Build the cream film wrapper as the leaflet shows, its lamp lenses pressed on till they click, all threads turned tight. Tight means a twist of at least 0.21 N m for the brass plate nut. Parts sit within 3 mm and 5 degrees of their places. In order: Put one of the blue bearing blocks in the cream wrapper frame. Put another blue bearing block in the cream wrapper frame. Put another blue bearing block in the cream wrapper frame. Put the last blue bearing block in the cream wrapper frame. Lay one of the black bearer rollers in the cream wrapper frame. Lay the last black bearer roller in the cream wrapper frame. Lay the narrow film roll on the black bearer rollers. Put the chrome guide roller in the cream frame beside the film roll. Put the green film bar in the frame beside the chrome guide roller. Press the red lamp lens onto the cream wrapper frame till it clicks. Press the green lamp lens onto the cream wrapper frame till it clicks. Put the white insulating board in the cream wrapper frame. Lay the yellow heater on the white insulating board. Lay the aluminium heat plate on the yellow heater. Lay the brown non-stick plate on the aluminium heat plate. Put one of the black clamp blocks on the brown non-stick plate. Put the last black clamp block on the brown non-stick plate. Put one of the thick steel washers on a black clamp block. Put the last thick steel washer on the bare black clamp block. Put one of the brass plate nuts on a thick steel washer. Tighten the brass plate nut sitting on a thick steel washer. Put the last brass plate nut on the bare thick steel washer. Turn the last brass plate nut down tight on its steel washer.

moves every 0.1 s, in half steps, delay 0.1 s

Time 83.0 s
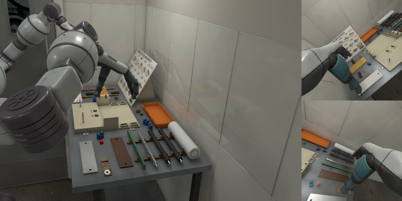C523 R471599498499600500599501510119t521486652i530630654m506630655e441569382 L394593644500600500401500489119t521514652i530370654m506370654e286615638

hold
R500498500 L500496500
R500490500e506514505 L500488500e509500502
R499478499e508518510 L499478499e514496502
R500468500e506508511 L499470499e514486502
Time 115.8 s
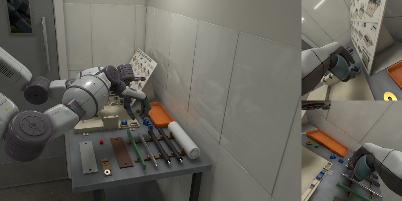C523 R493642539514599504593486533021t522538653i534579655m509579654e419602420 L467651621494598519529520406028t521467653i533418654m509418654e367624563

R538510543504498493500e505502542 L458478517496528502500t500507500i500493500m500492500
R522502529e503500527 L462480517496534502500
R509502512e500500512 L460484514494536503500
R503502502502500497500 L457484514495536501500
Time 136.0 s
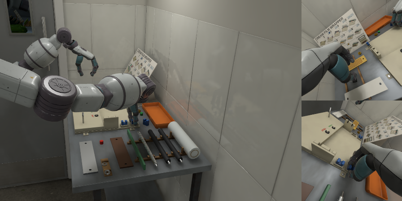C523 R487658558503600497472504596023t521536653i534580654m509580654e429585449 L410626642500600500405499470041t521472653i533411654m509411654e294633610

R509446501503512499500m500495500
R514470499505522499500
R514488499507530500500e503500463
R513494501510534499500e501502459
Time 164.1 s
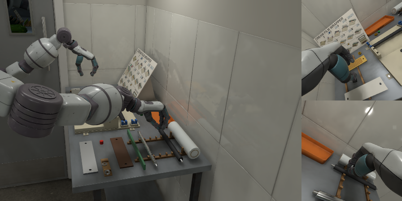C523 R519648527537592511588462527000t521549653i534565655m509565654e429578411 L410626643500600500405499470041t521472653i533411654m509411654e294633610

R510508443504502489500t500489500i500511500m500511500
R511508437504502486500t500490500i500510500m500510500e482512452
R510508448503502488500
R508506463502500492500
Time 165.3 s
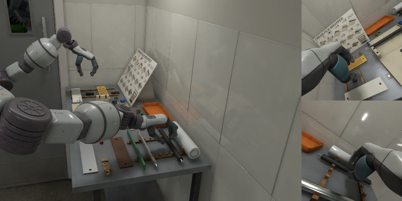C523 R526657512547587513583451525026t521535653i534581655m509581654e424586403 L410626643499600500405499470041t521472653i533411654m509411654e294633610

R514522504e501510519
R505516503e500510512
R502506501e500504504
Ri500498500m500499500e499504502
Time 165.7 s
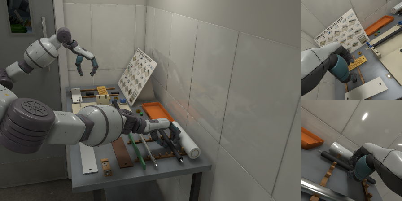C523 R529661513548587513583450525025t521536653i534581655m509581654e424587407 L410626642500600500405500470041t521472653i533411654m509411654e294633610

Ri500495500m500496501
Ri500495500
Ri500495500m500495500
Ri500495500m500494500
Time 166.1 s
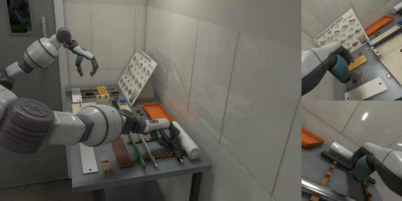C523 R529661513548587513583451525021t521536653i534577655m509578655e424588407 L410626642500600500405499470041t521472653i533411654m509411654e294633610

Ri500499500m500494500
Rt501504500i499498499m500498499
Rt501510498i499496498m500497497
Rt502514496i499493497m499495496
Ri499493498
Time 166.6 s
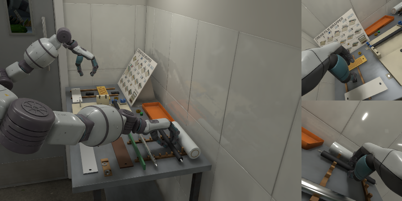C523 R529661513548587513583451525018t521537653i534575654m509576655e424588407 L410626642500600500405499470041t521472653i533411654m509411654e294633610

Rt501512497i499492498m499492497
hold
Rm500493498
R500500500
R500472500
R497442505e511468485
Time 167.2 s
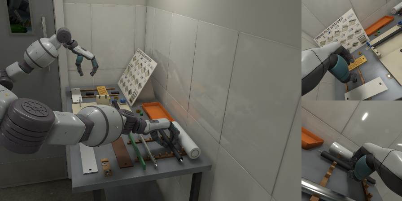C523 R529661513548587513583451525017t521537653i534574654m509575655e424588407 L410626643500600500405499470041t521472653i533411654m509411654e294633610

R478434534500500504500e518460501
R456454564497500512500e522468526
R444476583495500516500e521482547
R444490592493500517500e520488560
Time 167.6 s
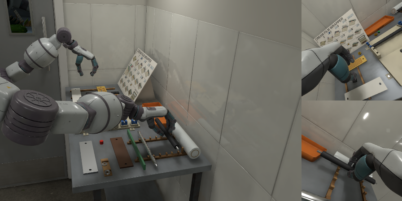C523 R523650522543589512586455526017t521537653i534574654m509574655e427581408 L410626642500600500405499470041t521472653i533411654m509411654e295633610

R444498592493500517500e518490568
R442500591494500518500e514492571
R443494590496500519500e512492572
R441496589494500518500e509496575
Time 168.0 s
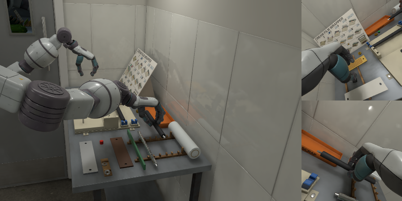C523 R510649542532594509590467527017t521537653i534574654m509574655e431579422 L410626643499600500405499470041t521472653i533411654m509411654e295633610

R440498590494500518500e506498577
R442498591494500518500e504496581
R443496590495500516500e500494583
R441498589495500516500e496498586
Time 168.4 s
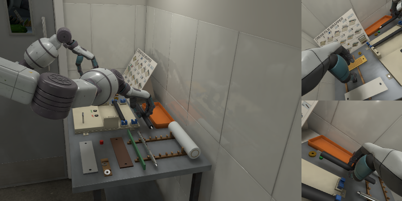C523 R497649561519598505594481528017t521537653i534574654m509574655e432579439 L410626643499600500405499470041t521472653i533411654m509411654e295633610

R440496590494498518500e493498588
R442498591494498518500e489498591
R444500588495500516500t502514496i499494498e484496590
R448504581495500516500e480498586
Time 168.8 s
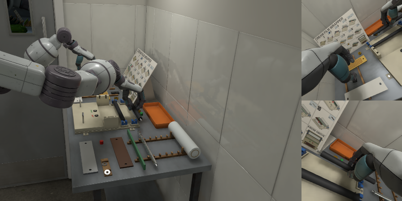C523 R484649581506600501595494529017t521537653i534574654m509574655e430578458 L410626642499600500405499470041t521472653i533411654m509411654e295633610

R466516554497500510500e482506559
R484528523e486514529
R495522504e493512508
Re498502499
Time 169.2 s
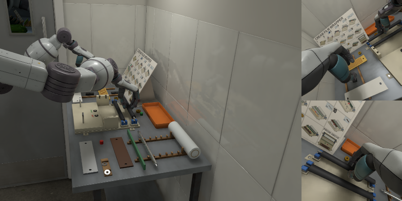C523 R477654591500600499596500529017t521537653i534574654m509575655e426580471 L410626643499600500405499470041t521472653i533411654m509411654e294633610

hold
hold
hold
R499502497
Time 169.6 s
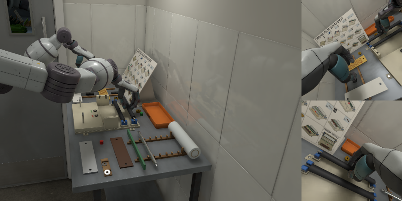C523 R477654591500600499596500529017t521537653i534574654m509575655e426580471 L410626643500600500405499470041t521472653i533411654m509411654e295633610

R500504496
R499506497
R500508500
R500510500
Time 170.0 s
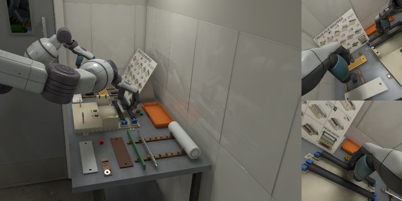C523 R477655590500600499596500529017t521537653i534574654m509575655e426581471 L410626642500600500405499470041t521472653i533411654m509411654e294633610

R500510500
R500508500
R500508500
hold
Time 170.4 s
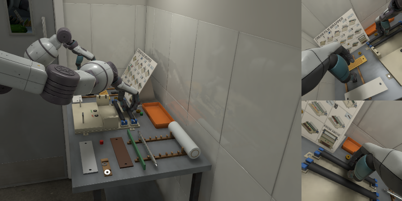C523 R477657590500600499596500529017t521537653i534574654m509575655e426582471 L410626643500600500405499470041t521472653i533411654m509411654e294633610

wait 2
R500502500t501510497i499496498m500496498
Rt500504499i500498499m500498499
Rt500499500i500501500m500501500
hold
Rt500499500i500501500m500501500
Rt500499500i500501500m500501500
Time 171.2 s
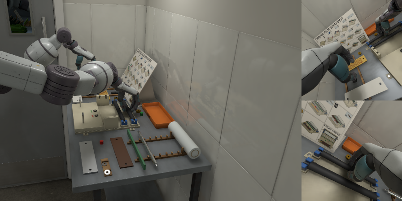C523 R477658590500600499596500529020t521536653i534576654m509576655e425582472 L410626642500600500405499470041t521472653i533411654m509411654e294633610

Rt500497500i500503500m500503500
Rt500495500i500507500m500507500
hold
Rt500499500
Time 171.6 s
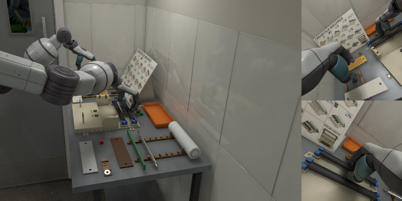C523 R477658590500600499596500529029t521532653i534581654m509581655e425582472 L410626643500600500405499470041t521472653i533411654m509411654e294633610

R500494500t500501500
R500470500t500502500
R503446495t500499500i500503500m500502500e515470486
R524448470502498497500t500495500i500506500m500506500e522470462
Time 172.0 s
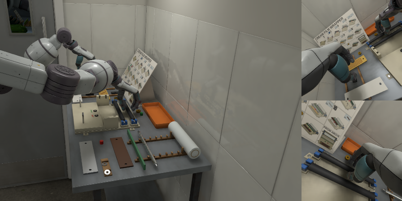C523 R477654590500600499596500529031t521532653i534583654m509583655e426581471 L410626643500600500405499470041t521472653i533411654m509411654e294633610

R546466441502498492500t500491500i500509500m500509499e523482437
R557486422504500489500t500490500i500510500m500510500e520494422
R562490421505500487500t500489500i500511500m500511500e517496420
R562494421505500487500t500489500i500511500m500511500e513498422
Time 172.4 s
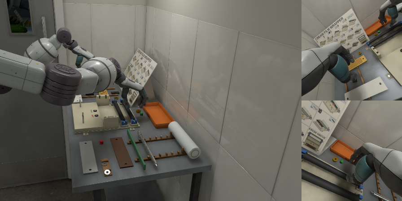C523 R487647578508600502595492530051t521523653i534594654m509594654e431577459 L410626642500600500404500470041t521472653i533411654m509411654e294633610

R560496421505500487500t500491500i500509500m500509500e509500424
R560496421504500486500e506498427
R561496420503500488500e504498430
R561498420504500489500e501498431
